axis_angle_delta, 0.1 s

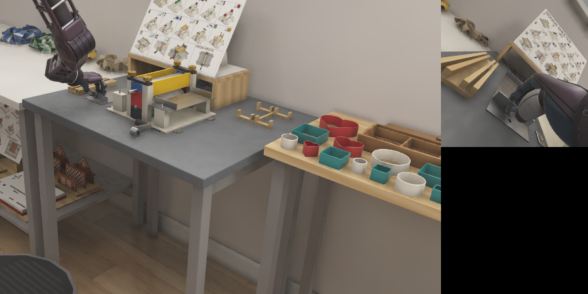R 469 37 839, 44 -2 -90, 90 -4 44, 1, tips 13 30 104, 18 43 105, 3 44 105, -11 44 103, -23 44 92. Base. Camera -628 -1287 1415, 75 53 -40, 61 -79 8

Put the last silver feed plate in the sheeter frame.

position: 0.0 0.0 0.3; rotation: 0.59 -0.50 -0.64 0.1; gripper: 0.0; thumb: 0.2 2.1 -0.9; index: -0.1 -0.9 -0.5; middle: 0.1 -0.4 -0.3; ring: 0.1 -0.4 -0.2; little: 0.0 -0.2 0.0
base: 0.0 0.0 0.0
